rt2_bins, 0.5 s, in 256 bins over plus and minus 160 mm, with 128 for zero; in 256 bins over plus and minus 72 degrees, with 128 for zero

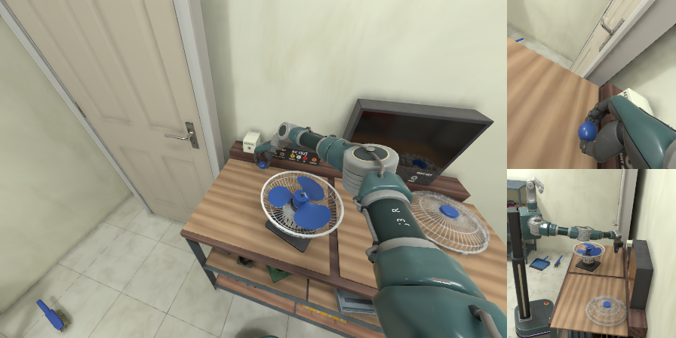R 738 -141 72, 1 0 -100, 66 75 0, 28, tips 15 23 125, 24 66 126, 6 66 125, -10 42 56, -22 42 51. Base. Camera 138 -15 594, 73 -10 -67, -14 -99 0

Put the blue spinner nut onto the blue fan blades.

0 122 127 145 128 128 128 221 128 128 128 128 128 128 128 128 128 128 128 128 128 128 128 128 128 128
